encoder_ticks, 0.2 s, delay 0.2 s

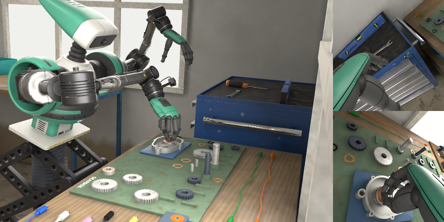R joints 116 29 -91 116 63 -101 108, 513 -41 47, 1 2 -100, 91 -42 0, 5, tips 15 37 124, 23 57 125, 7 58 125, -10 40 66, -21 39 59. L joints 56 93 16 125 102 -102 37, 376 330 266, 0 0 -100, -100 0 0, 96, tips 15 12 123, 21 -106 124, 4 -106 125, -13 -107 122, -28 -104 102. Torso joints 119. Base. Camera 963 -1169 422, -37 90 -23, 92 39 5
3369,2383,1009,3362,2763,897,3275,5,15,37,124,23,57,125,7,58,125,-10,40,66,-21,39,59,2679,3104,2232,3471,3214,882,2467,96,15,12,123,21,-106,124,4,-106,125,-13,-107,122,-28,-104,102,119,0,0,2048

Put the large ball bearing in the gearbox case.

3399,2406,1022,3379,2798,888,3247,40,14,15,124,25,76,125,7,74,125,-10,40,66,-21,39,59,2683,3109,2236,3470,3220,882,2467,96,15,12,123,21,-106,124,4,-106,125,-13,-107,122,-28,-104,102,119,0,0,2048
